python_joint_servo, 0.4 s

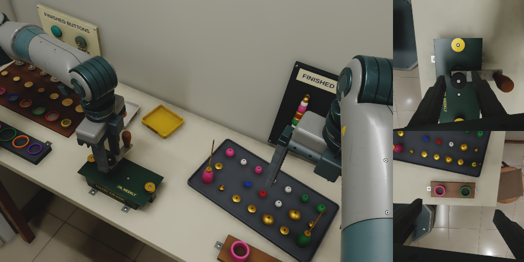R joints 143 58 -115 86 -64 113 -153, 523 -474 292, 0 0 -100, 0 -100 0, 128. L joints 99 13 -79 108 103 -99 -159, 483 -30 93, 0 0 -100, 97 24 0, 46. Torso joints 560. Camera 136 -456 822, 57 32 -76, 55 -83 7
right.servo_j([2.496, 1.006, -2.006, 1.497, -1.123, 1.969, -2.667])
right.gripper.move(0.128)
left.servo_j([1.736, 0.227, -1.377, 1.887, 1.794, -1.735, -2.778])
left.gripper.move(0.046)
torso.move(0.560)

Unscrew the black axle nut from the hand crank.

left.servo_j([1.737, 0.227, -1.377, 1.885, 1.795, -1.736, -2.779])
left.gripper.move(0.000)
